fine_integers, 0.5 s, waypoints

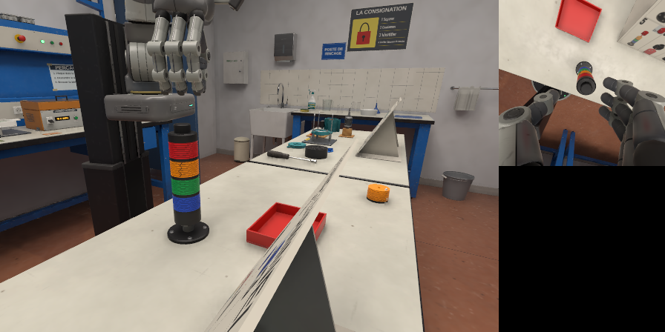R 368 -357 1195, 0 0 -100, 4 -100 0, 77, tips 0 -54 176, 30 46 178, 0 46 178, -30 46 178. Base. Camera 589 -864 1191, -19 94 -29, 98 20 1
36781,-35696,119450,31374,693,-36,7651,0,-5407,17579,3034,4574,17805,0,4574,17805,-3034,4573,17804,0,0,0

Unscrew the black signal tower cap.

36053,-36276,118983,28178,-13846,-53,6734,0,-4922,17581,3034,4694,17803,0,4693,17803,-3034,4692,17803,1,0,-4
